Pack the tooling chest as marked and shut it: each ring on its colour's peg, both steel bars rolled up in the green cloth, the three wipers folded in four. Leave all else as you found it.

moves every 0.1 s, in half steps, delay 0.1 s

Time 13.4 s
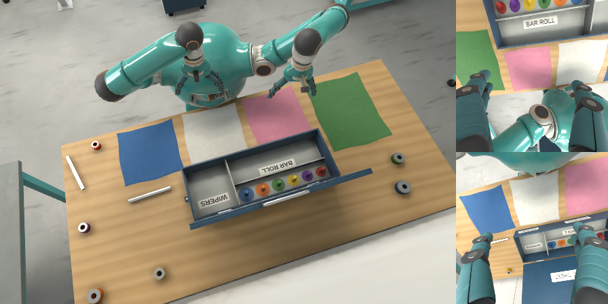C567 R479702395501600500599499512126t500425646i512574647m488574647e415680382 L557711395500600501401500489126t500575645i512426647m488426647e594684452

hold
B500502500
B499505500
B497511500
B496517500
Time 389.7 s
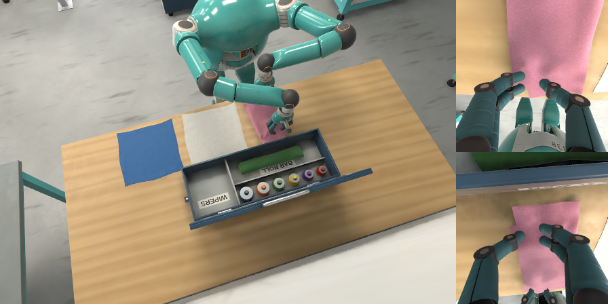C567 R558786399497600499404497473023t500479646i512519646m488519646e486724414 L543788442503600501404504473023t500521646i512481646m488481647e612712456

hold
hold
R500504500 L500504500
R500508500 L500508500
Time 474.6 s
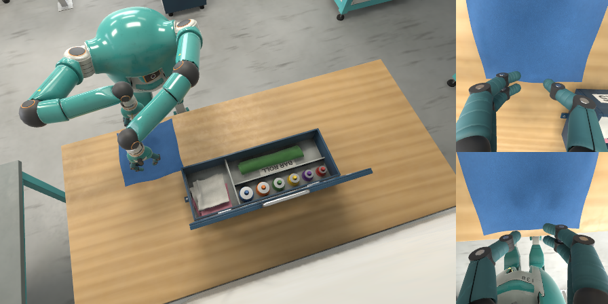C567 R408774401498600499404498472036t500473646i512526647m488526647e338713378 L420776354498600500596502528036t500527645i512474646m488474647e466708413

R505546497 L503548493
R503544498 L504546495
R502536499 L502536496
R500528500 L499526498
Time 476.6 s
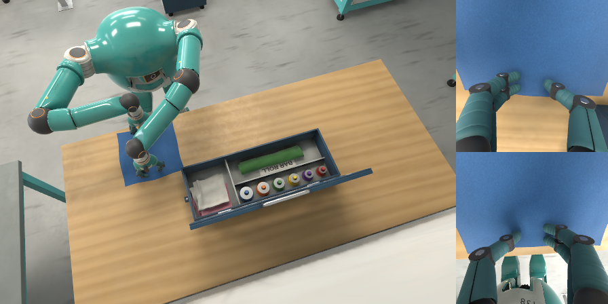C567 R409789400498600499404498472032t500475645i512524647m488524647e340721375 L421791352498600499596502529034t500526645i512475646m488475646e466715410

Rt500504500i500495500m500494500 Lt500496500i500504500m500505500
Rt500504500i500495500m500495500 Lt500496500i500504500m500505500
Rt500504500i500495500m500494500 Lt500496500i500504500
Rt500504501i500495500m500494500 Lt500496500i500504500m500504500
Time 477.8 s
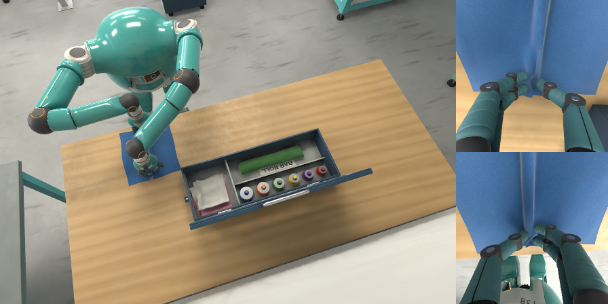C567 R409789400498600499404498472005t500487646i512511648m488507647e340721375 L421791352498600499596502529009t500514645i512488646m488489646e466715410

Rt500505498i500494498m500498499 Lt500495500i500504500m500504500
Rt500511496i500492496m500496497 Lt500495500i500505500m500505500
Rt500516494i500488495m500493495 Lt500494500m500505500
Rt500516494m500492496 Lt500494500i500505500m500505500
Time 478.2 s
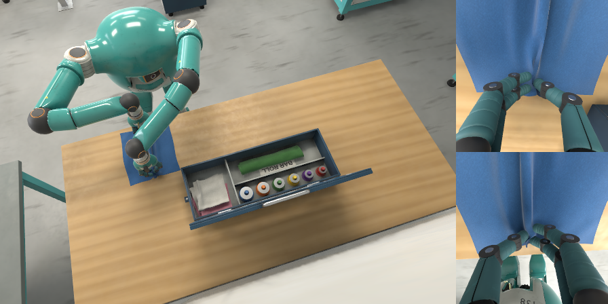C567 R409789400498600499404498472002t500487646i512510648m488503646e340721375 L421791352498600499596502529001t500510646i512492647m488492647e466715410

Lt500498499i500506499m500506499
Li500507499m500507499
Lt500496498i500505499m500504499
Lt500490496i500505497m500505497
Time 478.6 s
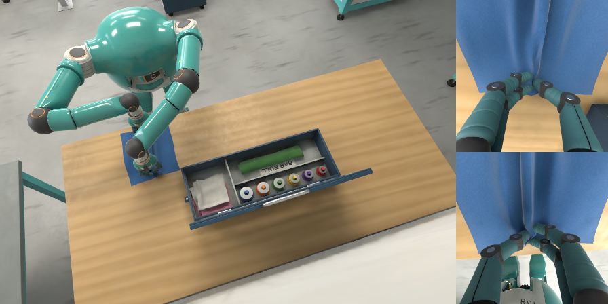C567 R409789400498600499404498472001t500488646i512510648m488502646e340721375 L421791352498600499596502529000t500511647i512494648m488495648e466715411

Lt500485494i500508495m500508495
Lt500482492i500511494m500511494
hold
Ri500487494
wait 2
R500498500 L500502500
R500492500 L500496500
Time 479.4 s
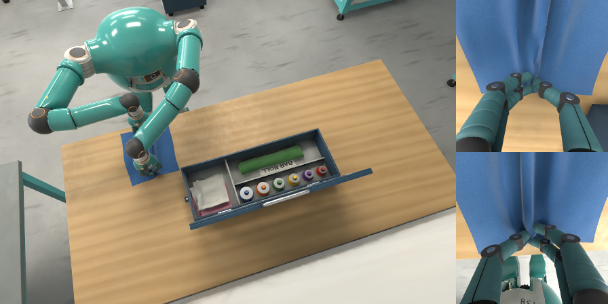C567 R409789400498600499404498472001t500488646i512510647m488502646e340721375 L421791352498600499596502529000t500508646i512494647m488496646e466715411

R500484500 L500488500
R500478500 L500480500
R500476500 L500474500
R500478500 L500476500m500506497
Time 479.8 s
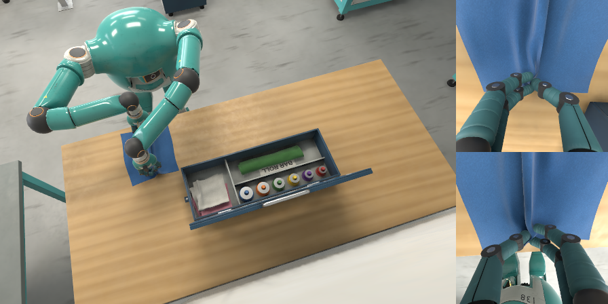C567 R409786400498600499404498471001t500489645i512510648m488502646e340719376 L421788352498600500596502529000t500506645i512494647m488501644e466713411

R500482500 L499482498
R500486500 L501486497
hold
R500498500 L501498502
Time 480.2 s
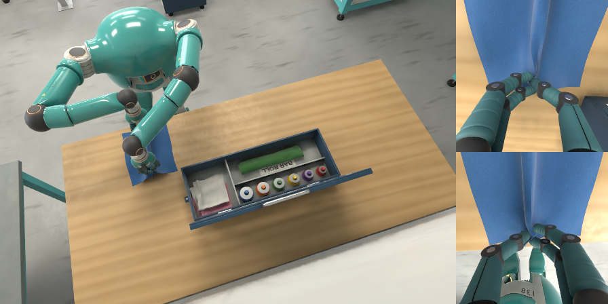C567 R409782400498600499404498472001t500489645i512510648m488502646e339717376 L421784352498600499596502529000t500506645i512494647m488501644e465712411

hold
L500500500
hold
R500500500
R497492499 L497492499
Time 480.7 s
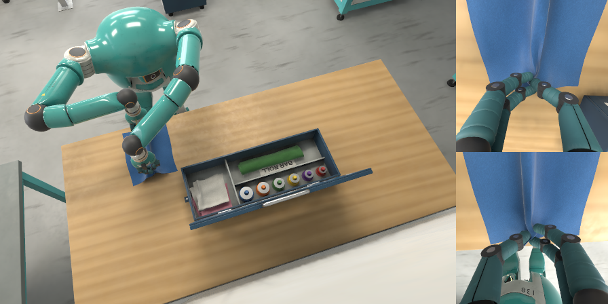C567 R409782400498600499404498472001t500489645i512510648m488502646e339717376 L421784352498600499596502529000t500506645i512494647m488501644e466712412

R496484498e492482505 L496484498
R494472499e490480507 L493472497
R492464498e488482508 L492466498
R491462497e486484507 L492462498
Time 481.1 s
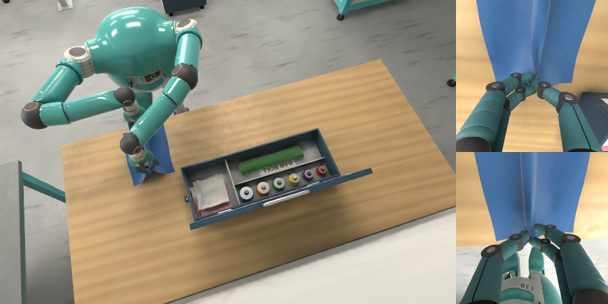C567 R408776400498600499404498471001t500489645i512510648m488502646e337714378 L420778352498600499596502529000t500506645i512494647m488501644e464710412

R491462497e488484508 L489462498
R492462498e487480509 L489460498
R491464497 L490464499
R491462497 L492464498
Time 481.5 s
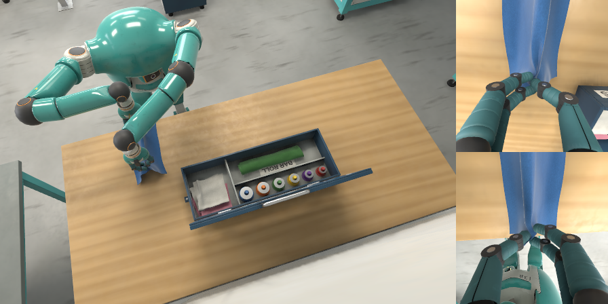C567 R405768399498600499404498471001t500489645i512510648m488502646e334710380 L417770351498600499596502529000t500506645i512494647m488501644e461707413

R492462498 L492462496
R491462497 L491460497
R493464497 L492464498
R494470499 L492470498
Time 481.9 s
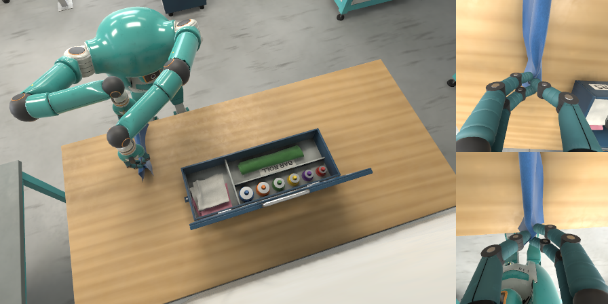C567 R404760399498600499404498471001t500489645i512510648m488502646e332707381 L416762351498600499596502529000t500506645i512494647m488501644e457705414

R494478499 L494478499
R496488498 L497490499
hold
hold
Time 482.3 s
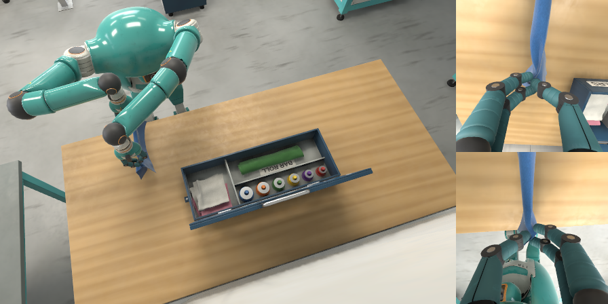C567 R403757398498600499404498471001t500489645i512510648m488502646e331706382 L415759351498600499596502529000t500506645i512494647m488501644e455705414

hold
hold
hold
hold
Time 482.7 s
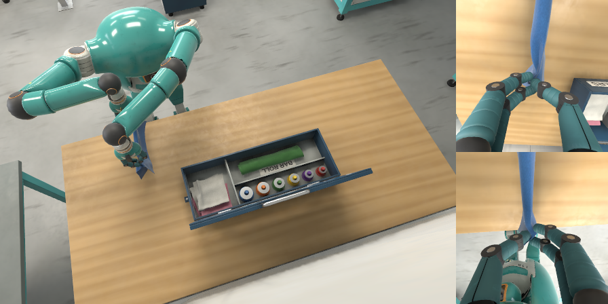C567 R403757398498600499404498471001t500489645i512510648m488502646e331706382 L415759351498600499596502529000t500506645i512494647m488501644e455705414

hold
hold
hold
hold
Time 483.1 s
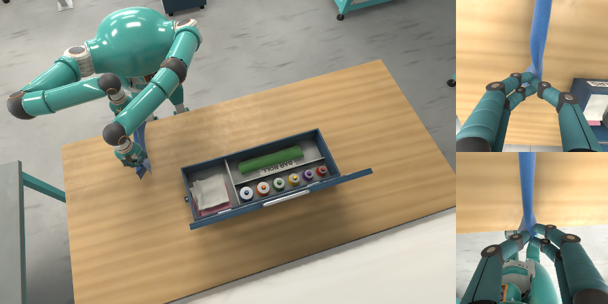C567 R403757398498600499404498471001t500489645i512510648m488502646e331706382 L415759351498600499596502529000t500506645i512494647m488501644e455705414

hold
hold
hold
hold
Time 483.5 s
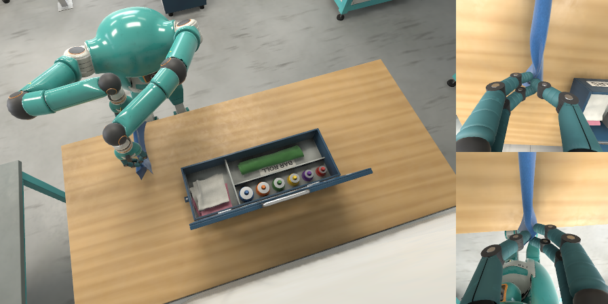C567 R403757398498600499404498471001t500489645i512510648m488502646e331706382 L415759351498600499596502529000t500506645i512494647m488501644e455705414

hold
hold
hold
hold
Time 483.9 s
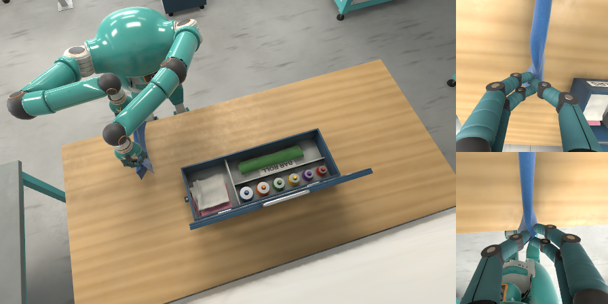C567 R403757398498600499404498471001t500489645i512510648m488502646e331706382 L415759351498600499596502529000t500506645i512494647m488501644e455705414

hold
hold
hold
hold
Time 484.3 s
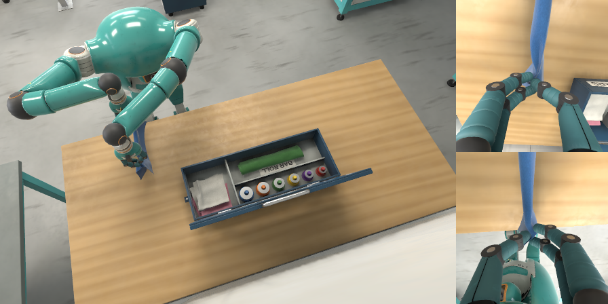C567 R403757398498600499404498471001t500489645i512510648m488502646e331706382 L415759351498600499596502529000t500506645i512494647m488501644e455705414

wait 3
R501502502
R504506502499500506500 L506506501497500507500
R509514503497500514500 L511514502495500515500
R519522504493500522500 L521522503494500520500
R526526507492498527500 L525526505493500526500
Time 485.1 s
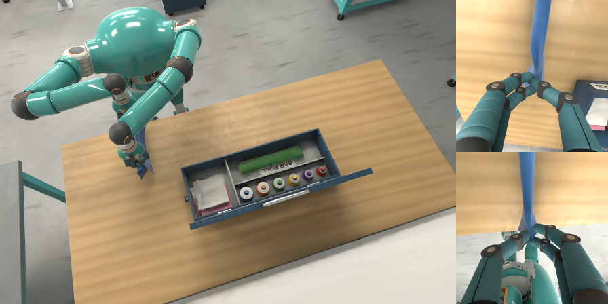C567 R404759399491600498405491472001t500489645i512510648m488502646e335705381 L416761351491600497595509529000t500506645i512494647m488501644e461704414

R530526509494498523500e580492498 L528526510494500523500
R532524508495500518500 L531522511495500518500
R530520509494500513500 L530520509497500517500
R533520510494500513500 L532522508495500515500
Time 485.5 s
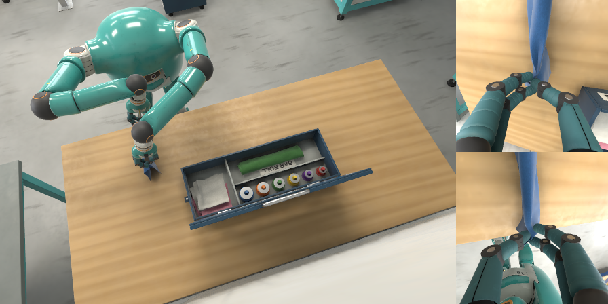C567 R411765401474596492408473472000t500489645i512510648m488502646e356705381 L423767353474596492592527528000t500506645i512494647m488501644e482705417

R533522510496500512500 L534522509496500512500
R530522509497500509500 L533522510498500511500
R529524507497500507500 L530522509498502508500
R530524509498500508500 L529524507498502508500
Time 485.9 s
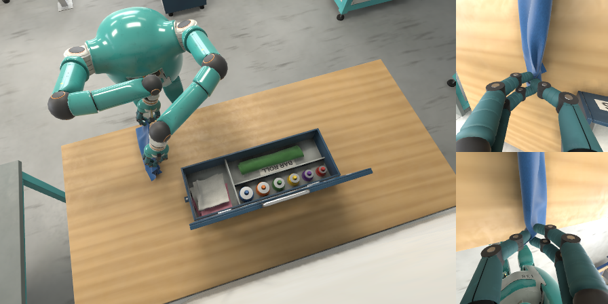C567 R417769402467594490410465473000t500489645i512510648m488502646e365706381 L429771355467594490590535527000t500506645i512494647m488501644e491707420

R530524509498500508500e549496516 L530524506498500508500
R530524509497500507500e549484523 L532526508498500508500
R530522509497500507500e546494520 L530524509498500508500
R530524509497500507500e549510516 L530524509498500508500
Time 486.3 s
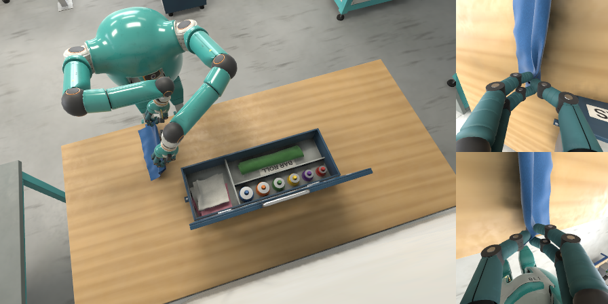C567 R423774404461591488412460474000t500489645i512510648m488502646e376706385 L435776357461591489588540526000t500506645i512493647m488502644e499710423

R529526507498500508500e548518514 L530524509498500508500
R529524507498500508500 L529526507498500508500
R530524509497500507500 L529524507498500508500
R530524509497500507500 L532524508497500507500
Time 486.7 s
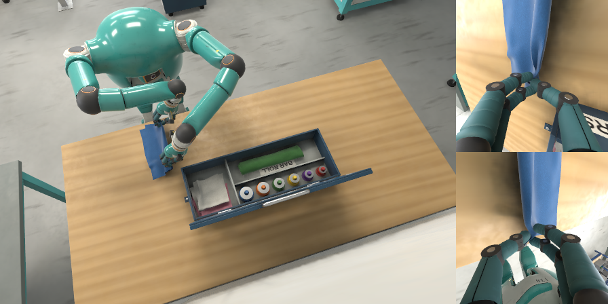C567 R430780406455588487415453475000t500489645i512510648m488502646e389710389 L442782359455588487585547526000t500506645i512493647m488502644e509716427

R530522509497500507500 L532522508497500507500
R530520509497500507500e540510524 L530522509497500507500
R526518507e534498526 L524518508499500506500
R518512505499498503500e524492522 L518512505
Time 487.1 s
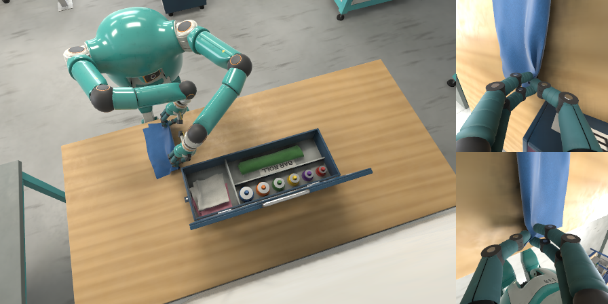C567 R436784408451586486418449475000t500489645i512510648m488502646e395713393 L448786360451586485583551525000t500506645i512493647m488502644e514719430

R508506502e513494513 L508506502499500503500
hold
L500500500500500500500
hold
Rt500513494 Lt500488494
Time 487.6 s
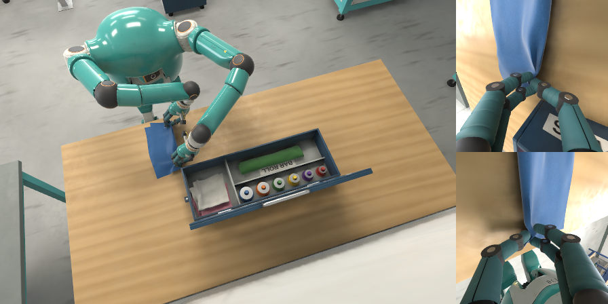C567 R437786409450586485418448475000t500489645i512510648m488502646e399712396 L449787361450585485582552525000t500506645i512493647m488502644e516720431

R503500501t500507496i500492496m500499498 L503500501t500494496i500505497m500498500
R506500501t500497499i500503498m500510500 L506500501t500507499i500494499m500486502
Rt500490500i500509499m500517501 Lt500515500i500487500m500485502
Rt500489500i500510499m500518501 Lt500517501i500485500m500484502
Rt500491501 Li500489501m500486502
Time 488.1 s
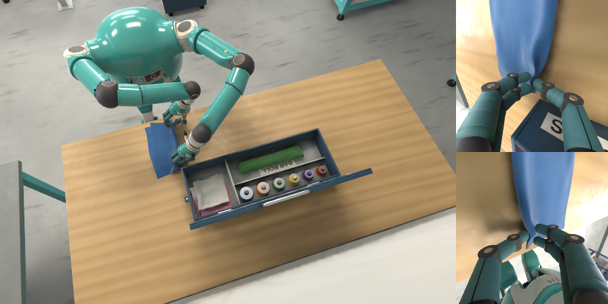C567 R438786409450586485418448475017t500482645i512517646m488515646e399712396 L450787361450585485582552525014t500517645i512484646m488489646e516720432

Rm500506500 Lt500505500
Rt500499500i500501500 Lt500501500
hold
hold
R507492503 L508492502501500497500
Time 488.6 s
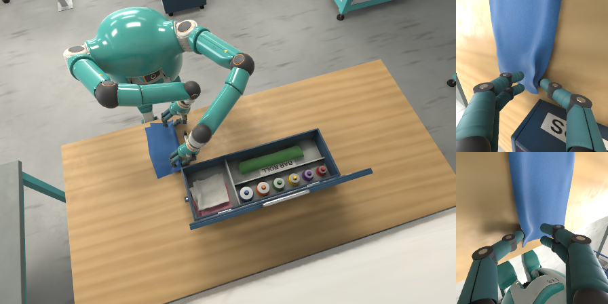C567 R438786409450586485418448475026t500478645i512521646m488521646e399712396 L450787361450585485582552525026t500522645i512479647m488480647e516720432

R514482503501500497500 L515482505502500496500
R515470505503500491500 L514470503502500492500
R508462502505500485500 L507462503503500486500
R494458499505500478500 L494456499507500478500
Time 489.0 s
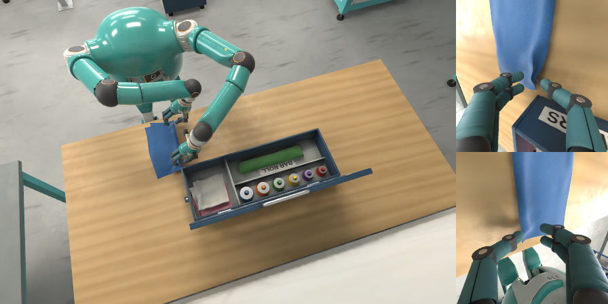C567 R441781410454588487416453474026t500478645i512521646m488521646e397708396 L453783362454588486584548525026t500522645i512479647m488480647e516716433

R483456497507502474500 L482454495508500473500e447450475
R474456493509502470500 L474456493509500470500e435448471
R470460491509500470500 L470460491507500471500
R465470490508500473500 L463468488507500471500
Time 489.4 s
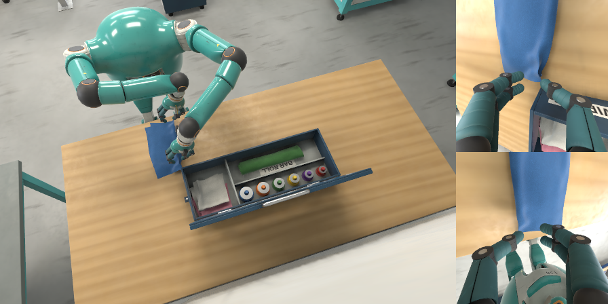C567 R438773409470595491409469473026t500478645i512521646m488521646e386703391 L450775361470595491591532527026t500522645i512479647m488480647e507708429

R456478488509500477500 L456476488507498474500
R451486487507500478500 L451486487506498477500
R451490487506500480500 L450490485506500480500
R459492489506500484500 L459492489503500483500
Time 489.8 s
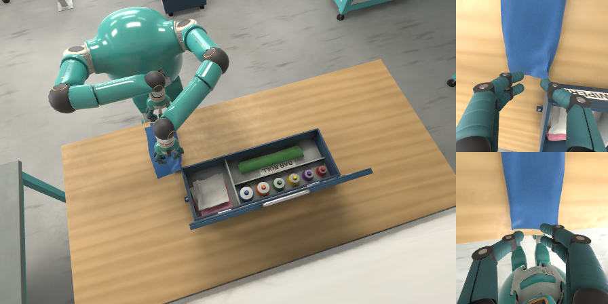C567 R429767406489599496405488471026t500478645i512521646m488521646e366701384 L442769358488599497595512529026t500522645i512479647m488480647e490702421

R473494492505500489500 L471494493504500488500
R488498496
L496500498
R500500500500500500500
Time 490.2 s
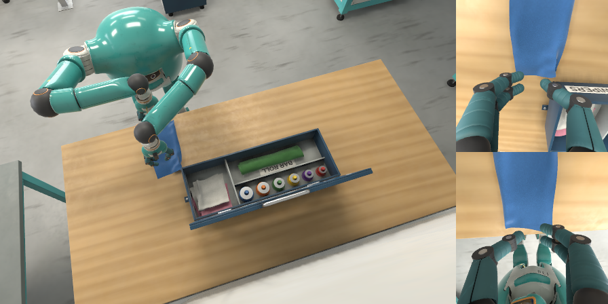C567 R423766404498600499404498471026t500478645i512521646m488521646e353702382 L435768357498600500596502529026t500522645i512479647m488480647e479702418

hold
Rt500495500i500505500m500505500 L500500500499502498500t500504500i500496500m500495500
R499500498500506500500t500493500i500507500m500507500 L502500503499508498500t500507500i500493500m500492500
R497500495500514500500 L504502507500514500500m500493500
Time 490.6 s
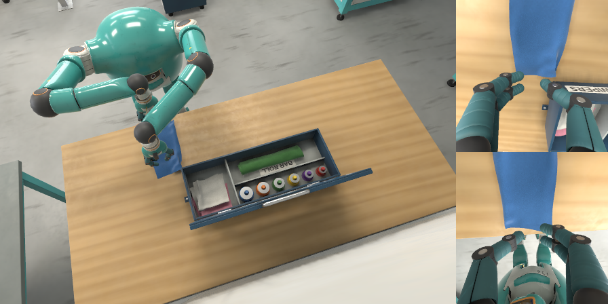C567 R423766404498600499404498471030t500476645i512523646m488523646e353702382 L435768356498600499596502528029t500524645i512477647m488478647e479702418

R492502491503524501500 L509502511498522501500
R490502488503530501500e485494503 L512502511498528501500
R488502486503532501500e483492504 L512500511498532501500
R490500488500532500500 L512500514498532501500
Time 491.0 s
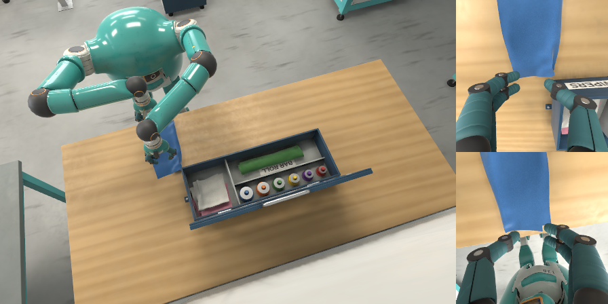C567 R421767402498600501401498490039t500471645i512528646m488528646e350701382 L437768359497600499599503511040t500529645i512472647m488472647e484702419

R488500489500532500500 L512502514498532501500
R488502489503532501500 L512502514500532500500
R488502489503532501500 L510502512500532500500
R488502486500532500500 L513502513498532501500
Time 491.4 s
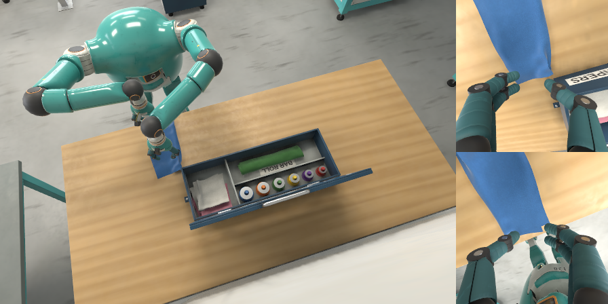C567 R419767400498600503401498514040t500471645i512528646m488528646e347701382 L439768362496600498599503486040t500529645i512472647m488472647e488702421

R490502488500532500500 L512502514498532501500
R490502488503532501500 L510500512498532501500
R491502487503532501500 L509502513500532500500
R494502487500532500500 L509504513500532500500
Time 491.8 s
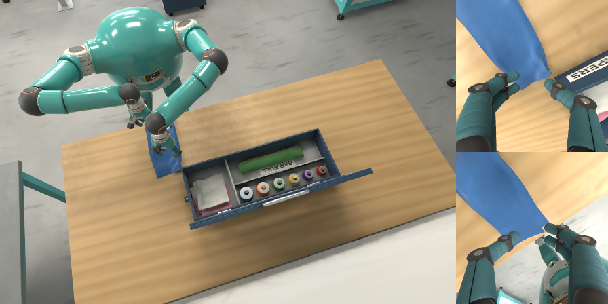C567 R417767397499600505407497537040t500471645i512528646m488528646e343701382 L442769365495600498593504463040t500529645i512472647m488472647e493703422

R494502487500532500500e491494504 L507504514498532501500
R496504486503532501500e491494504 L505502516498532501500
R497504485503530501500 L504504517500532500500
R498506482500532500500 L503506519500532500500
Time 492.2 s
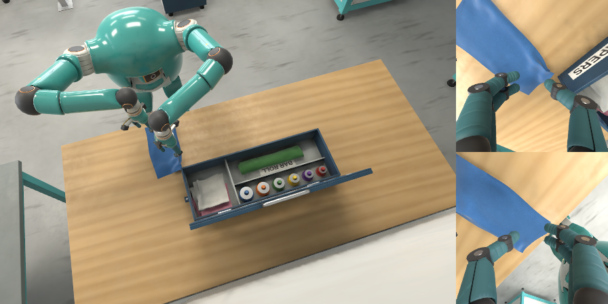C567 R416768394500600506417497556040t500471645i512528646m488528646e342700383 L443769367494600498583504444040t500529645i512472647m488472647e496704424

R502508477500532500500 L499506524498532501500
R507510474500532500500 L497508528498532501500e514496510
R511512473500532500500 L494512528500532500500
R514510474499532498500 L492510527500532500500
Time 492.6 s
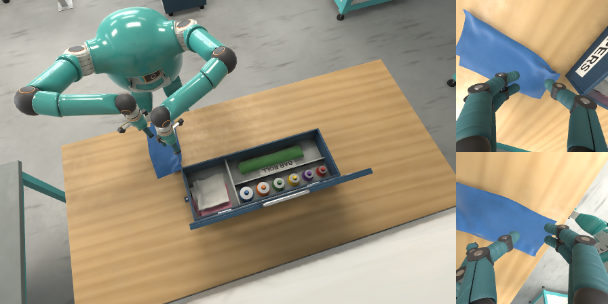C567 R416769390501600506433496574040t500471645i512528646m488528646e341700383 L443771373493600498567503426040t500529645i512472647m488472647e500704425

R516512473499532498500 L488512529501532502500
R517512472500532500500 L489512531501532502500
R516512473502532499500 L489512531500532500500
R516510473501530497500 L490510528500530500500
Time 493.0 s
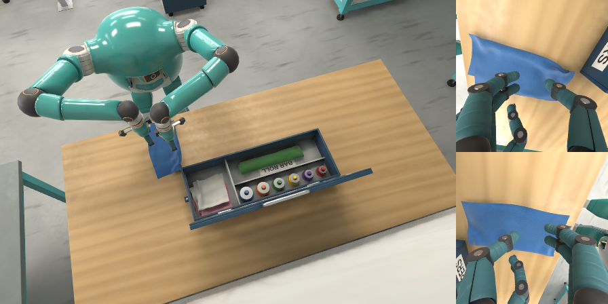C567 R420772383504600506455496589040t500471645i512528646m488528646e344702382 L441774380492600500544504410040t500529645i512472647m488472647e502705426

R512508478499524498500 L491508523500524500500
R509506485500518500500 L494506516500518500500
R504504492500510500500 L496504508500510500500
hold
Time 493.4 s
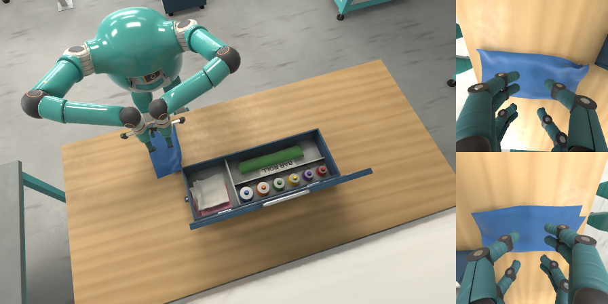C567 R422774379506600506470496595040t500471645i512528646m488528646e346703381 L439775384493600501530503405040t500529645i512472647m488472647e503706427

hold
hold
R503508501e506496501 L503508501
R506518501 L506518501
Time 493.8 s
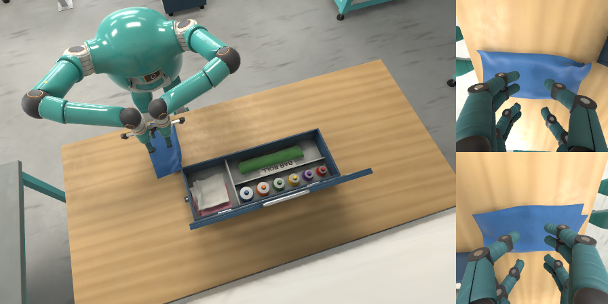C567 R423775379506600505471496596040t500471645i512528646m488528646e346703381 L439776384493600501528503404040t500529645i512472647m488472647e503706426

R508530502 L507530500
R508538502 L509538499
R508540502 L509542499
R508540502 L506540498
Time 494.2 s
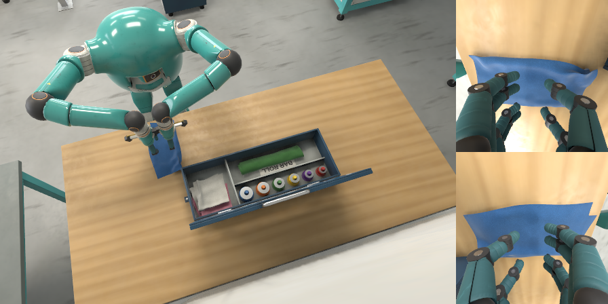C567 R424781379506600506471496596040t500471645i512528646m488528646e348705380 L440782384493600501528504404040t500529645i512472647m488472647e504709426

R506534501 L504532499
R502522499 L500524500
R500512500 L500514500
hold
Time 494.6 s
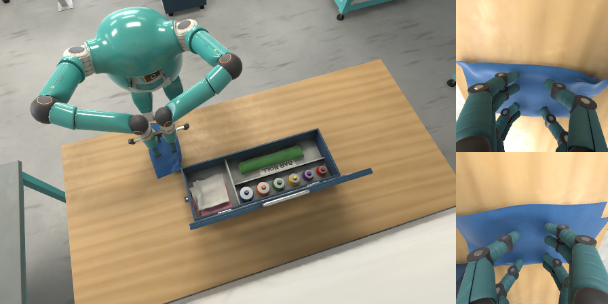C567 R425787379506600506471496596040t500471645i512528646m488528646e350708379 L441789384493600501528503404040t500529645i512472647m488472647e504713425

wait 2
R500500500
hold
R500504500 L500502500
R500506500 L500506500
R500508500 L500508500
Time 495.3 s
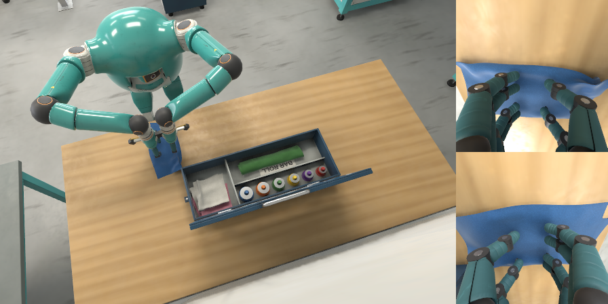C567 R425788379506600506471496596040t500471645i512528646m488528646e350709379 L441789384493600501528503404040t500529645i512472647m488472647e504713425

R500506500 L500508500
R500506500 L500506500
R500506500 L500506500
hold
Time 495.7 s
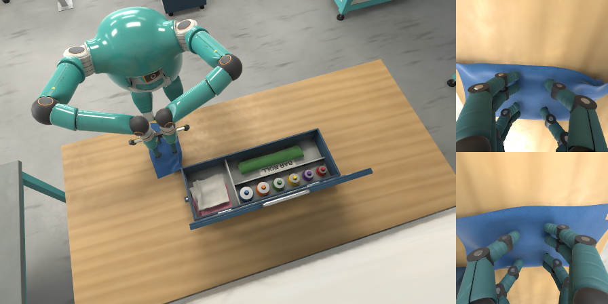C567 R425789379506600505471496596040t500471645i512528646m488528646e350709378 L441791384493600501528503404040t500529645i512472647m488472647e504714424

hold
Rt500504500i500495500m500496500 Lt500496500i500505500m500506500
hold
Rm500496500 Lt500496500
Rt500504500i500496500m500496500 Lt500496500i500505500m500506500
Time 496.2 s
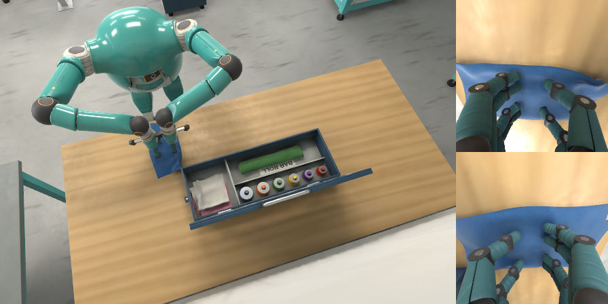C567 R425789379506600505471497596035t500473645i512525646m488526646e350709378 L441791384493600501528503404035t500527645i512474646m488476647e504714424

Rt500504500i500496500m500496500 Lt500496500i500505500m500506500
Ri500496500m500496500 Lt500496500
Rt500504500i500496500m500496500 Lt500496500i500505500m500506499
Rt500504500i500496500m500496500 Lt500496500i500504500m500506499
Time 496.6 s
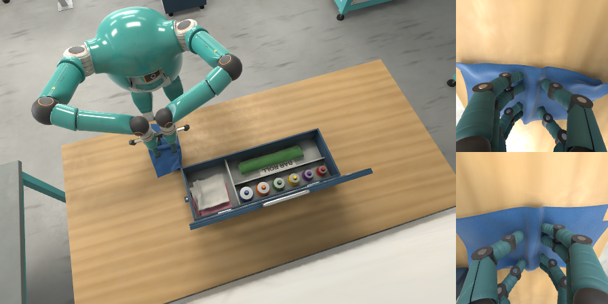C567 R425789379506600506471496596026t500478645i512521646m488521646e350709378 L441791384493600501528503404025t500522645i512479646m488482647e504714424

Ri500496500m500496500 Lt500496500i500504500
Rt500504500i500496500m500496500 Lt500496500i500504500m500505500
Rt500504500i500496500m500496500 Lt500496500i500504500
Rm500496500 Lt500496500i500504500m500504500
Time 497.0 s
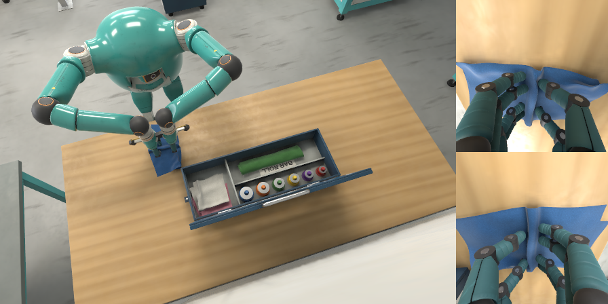C567 R425789379506600506471496596018t500482645i512517646m488517646e350709378 L441791384493600501528503404015t500518645i512483646m488488646e504714424

Rt500504500i500496500m500496500 Lt500496500i500504500m500504500
R500502500t500504500m500496500 Lt500496500i500504500m500504500
Ri500496500m500496500 Lt500496500i500504500m500504500
Rt500504500m500496500 Lt500496500i500504500m500505500
